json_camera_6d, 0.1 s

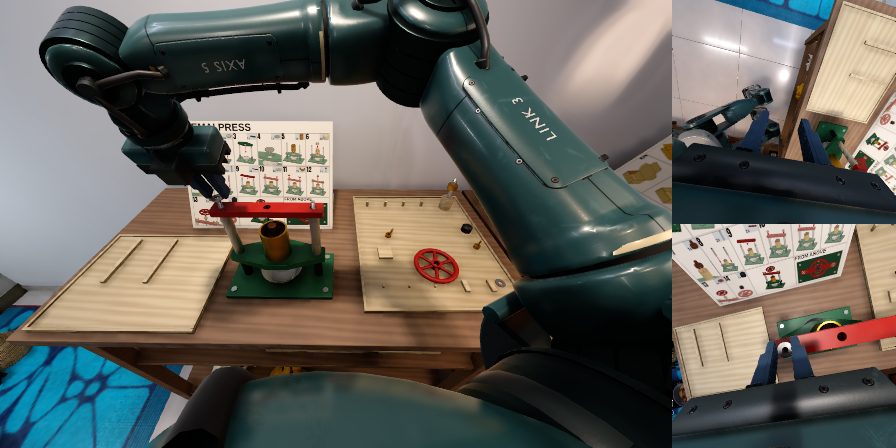R -212 -59 393, 0 43 90, 100 1 -1, 20. L -368 70 168, 0 74 67, 0 -67 74, 42. Base. Head -24 42. Camera 465, 0 -74 -67
{"right": {"position": [-0.212, -0.059, 0.393], "rotation": [0.010, -0.903, 0.429, 1.000, 0.008, -0.008], "gripper": 0.020}, "left": {"position": [-0.368, 0.070, 0.168], "rotation": [-1.000, -0.003, 0.004, 0.005, -0.670, 0.742], "gripper": 0.042}, "base": [0.000, 0.000, 0.000], "head": [-0.417, 0.732]}

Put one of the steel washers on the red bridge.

{"right": {"position": [-0.212, -0.052, 0.399], "rotation": [0.012, -0.903, 0.429, 1.000, 0.010, -0.006], "gripper": 0.017}, "left": {"position": [-0.368, 0.070, 0.168], "rotation": [-1.000, -0.003, 0.004, 0.005, -0.670, 0.742], "gripper": 0.042}, "base": [0.000, 0.000, 0.000], "head": [-0.417, 0.732]}
